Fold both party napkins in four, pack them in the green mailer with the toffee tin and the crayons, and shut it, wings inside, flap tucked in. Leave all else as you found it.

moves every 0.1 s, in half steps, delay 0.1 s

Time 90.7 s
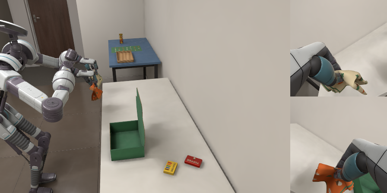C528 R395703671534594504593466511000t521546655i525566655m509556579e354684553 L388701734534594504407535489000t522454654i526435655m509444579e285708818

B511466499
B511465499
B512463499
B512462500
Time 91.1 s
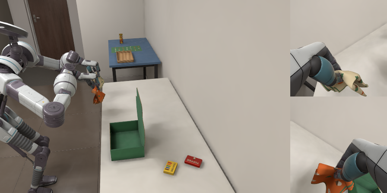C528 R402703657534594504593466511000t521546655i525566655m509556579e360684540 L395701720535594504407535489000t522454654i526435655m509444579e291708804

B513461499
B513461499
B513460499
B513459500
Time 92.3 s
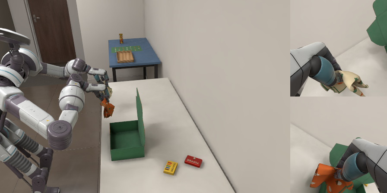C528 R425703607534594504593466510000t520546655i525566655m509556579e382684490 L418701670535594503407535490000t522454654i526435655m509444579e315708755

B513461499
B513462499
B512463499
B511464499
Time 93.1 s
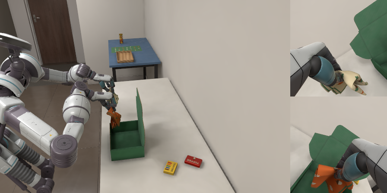C528 R438703577534594504593466510000t520547655i525565655m509556579e396684460 L432701640535594503407535490000t522454654i526435655m509444579e329708725

B509472499
B508474499
B507476499
B507478500
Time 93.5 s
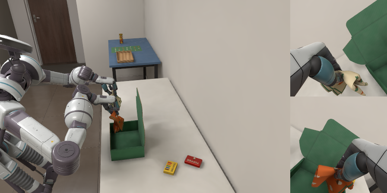C528 R444703565534594504593466510000t520547655i525565655m509556579e401684448 L437701629534594503407535491000t522454654i526435655m509444579e335708714

B507481500
B506483500
B505485500
B504488500
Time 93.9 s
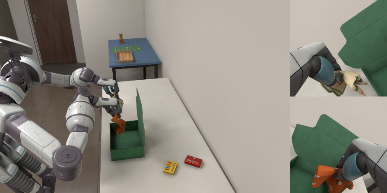C528 R447703558534594504593466510000t520547655i525565655m509556579e404684440 L441701621534594503407535491000t522454654i526435655m509444579e339708706

B503490500
B502492500
B501495500
hold
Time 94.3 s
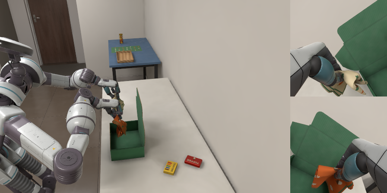C528 R449703554534594504593466510000t520547655i525565655m509556579e406684436 L443701617535594503407535491000t522454654i526435655m509444579e340708701

hold
hold
hold
hold
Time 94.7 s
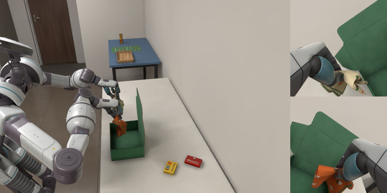C528 R449703554534594504593466510000t520547655i525565655m509556579e406684436 L443701618535594503407535491000t522454654i526435655m509444579e341708701

hold
hold
hold
hold
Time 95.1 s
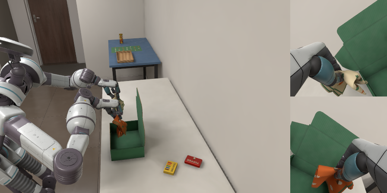C528 R449703554534594504593466510000t520547655i525565655m509556579e406684436 L443701617535594503407535491000t522454654i526435655m509444579e341708701

hold
hold
hold
hold
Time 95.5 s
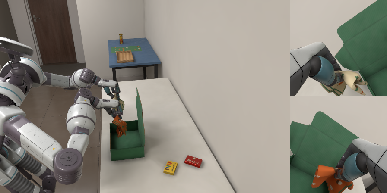C528 R449703554534594504593466510000t520547655i525565655m509556579e406684436 L443701617535594503407535491000t522454654i526435655m509444579e341708701

hold
hold
hold
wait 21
R485532494499500508500
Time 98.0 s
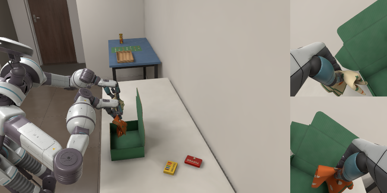C528 R449703554534594504593466510000t520546655i525565655m509556579e406684436 L443701617535594503407535491000t522454654i526435655m509444579e341708701

R471564486498498516500
R465580484499498519500e474526479
R469576486499498519500e476520480
R476574490499498514500e478522485
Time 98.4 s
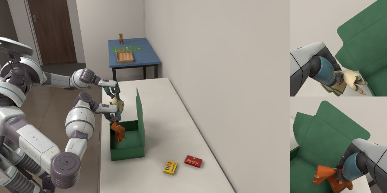C528 R444713552526597503596474511000t520547655i525565655m509556579e403688433 L443701617535594503407535491000t522454654i526435655m509444579e341708701

R483572495497500512500
R488570497498500510500
R494568500499500508500
R513558501500500506500e490516498
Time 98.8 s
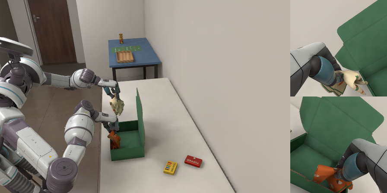C528 R439729550517599502598483512000t520547655i525565655m509556579e399693431 L443701617535594503407535491000t522454654i526435655m509444579e340708701

R533548503500500506500e500506504
R553536506500500506500e507502509
R562532507500500506500e508504512
R564532508e507504514
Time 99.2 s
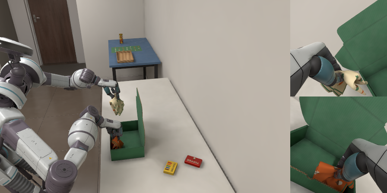C528 R443739551512599501599488512000t520547655i525565655m509556579e398696432 L442701617535594503407535491000t522454654i526435655m509444579e341708701

R558540506e504508512
R550548505e502514512
R543552504
R539560505
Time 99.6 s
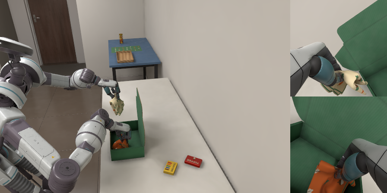C528 R457748553510600501599490512000t520547655i525565655m509556579e400698435 L443701617535594503407535491000t522454654i526435655m509444579e340708701

R535558503
R519538501t503513496i502491497m500499503
R506512500t502501498i500504500m500498509
Rt502492498i498513501m500500510
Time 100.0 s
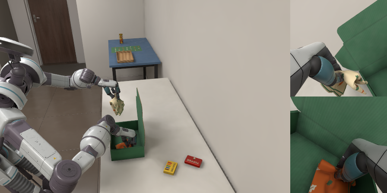C528 R464759553510600501599490512000t520546655i525565655m509556579e399702438 L443701617534594503407535491000t522454654i526435655m509444579e341708701

R498500499t502491498i498514499m500500508
Rt501491499i498513498m500500507
Rt500496500i499506499m500499504
Ri500502500m500500502
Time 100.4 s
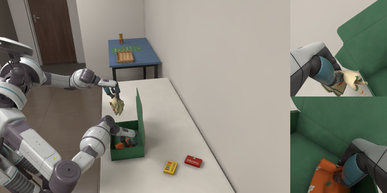C528 R464759553510599501599490512005t522540653i524575655m509555589e399702438 L443701617535594503407535491000t522454654i526435655m509444579e341708701

R502500501501500498500t500498501i500502501
R508494501501500486500i500501500
R514486501503500471500t500498500i500502500e490506492
R513474501504500469500t500497500i499503500
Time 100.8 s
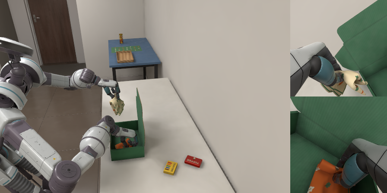C528 R465758553514599502598486511011t522536653i523580655m509555592e398703437 L443701617535594503407535491000t522454654i526435655m509444579e341708701

R508460501504500474500t500499500i500501500
R496446500502500490500t500496500i499504500
R479432498499500508500t500494500i499506500e514468493
R465424495497500525500i499506500e524452494
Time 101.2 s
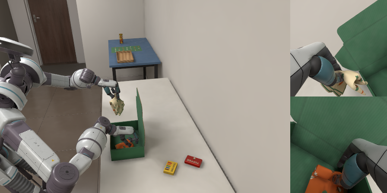C528 R466750554530595504595469511014t521534653i523582655m509555592e397703435 L443701617535594503407535491000t522454654i526435655m509444579e341708701

R451426493495500535500e527450498
R444430495495500539500e527454502
R446436496496500537500e524458505
R467460497497500525500
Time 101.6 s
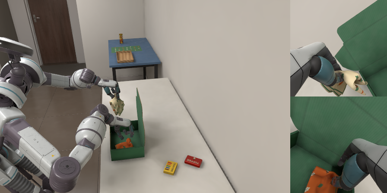C528 R457735552511599502599489511023t521528653i522588655m509555592e402693435 L443701617535594503407535491000t522454654i526435655m509444579e341708701

R487484499
hold
R500500500
hold
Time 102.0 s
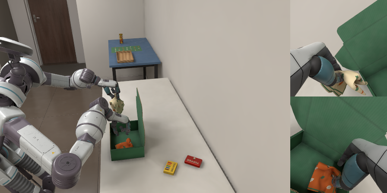C528 R452730552500600500599500511023t521528653i522588655m509555592e403690435 L443701617535594503407535491000t522454654i526435655m509444579e340708701

Rt500496501i500506501m499500504
Rt500484502i502515502m499505524
Rt500474501i506531501m498530551
Rt500464498i508530499m499559555
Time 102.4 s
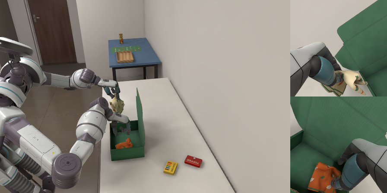C528 R452730552500600500599500511037t521519655i523598656m508555607e404690435 L443701617535594503407535491000t522454654i526435655m509444579e340708701

Ri507525497m499569537
Rt500483497i506514497m503543512
Rm502523500
Rm502509499
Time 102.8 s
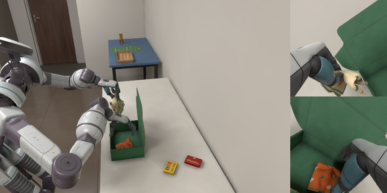C528 R452730552500600500599500511118t521488652i532629654m508623655e404690435 L443701617535594503407535491000t522454654i526435655m509444579e340708701

R500500496t500501500i501497501m501503500
R498506456504506500500m500498500
R498512409509516499500t500502501m500498500 L499500497
R501514378512522498500e419484396 L497502475
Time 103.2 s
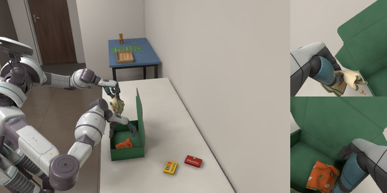C528 R452731547500600502600500509118t521488652i533627655m509627654e401690432 L443701618534594503407535491000t522454654i526435655m509444579e340708701

R508514376512522496500e415474399 L497506449501500503500
R526514381514524497500e418474414 L499510437500498504500
R544514390514528497500e427476428 L500510440500498504500
R563514402516530498500e446482451 L498510439500498504500
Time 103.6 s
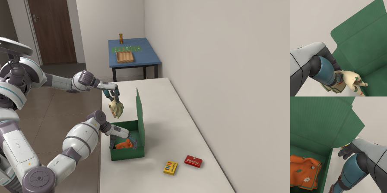C528 R455734521503599511600498491117t521489653i533627655m509627654e384686412 L442702608533594503406533490000t522454654i526435655m509444579e347712695

R581510416517530496500e466488471 L496508440500500504500
R596510433515528495500e490500494 L497512438500500504500
R606506450515528495500e509508510 L498510439500498504500
R612510467515528495500e526518526 L498514439500498506500
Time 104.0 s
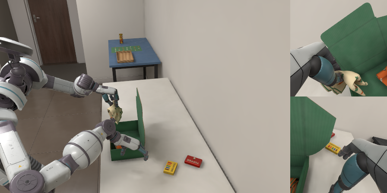C528 R473736506509597521595498470117t521489653i533627655m509627654e377683406 L441704595530595503405530489000t522454654i526435655m509444579e358717684

R615510481515526495500e538524539 L497518443500500506500
R616508495510522496500e551526550 L490538455498500510500
R617506504508516497500e558524560 L481560471499500513500
R619506515505510498500e562520566 L480572486499500514500
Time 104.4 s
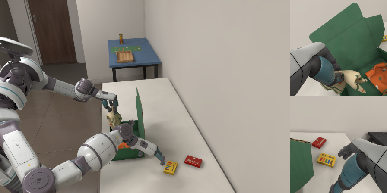C528 R494738502514595528589500455117t521489653i533627655m509627654e384687413 L440709585526597503404526489000t522454654i526434655m509444579e365721674

R619504520501506496500e565516573 L483570495497500512500
R618506523500504496500e568512579 L486572499498500510500
R617508525e567508585 L489568500499500508500
R618508528e567502591 L508560501499500508500
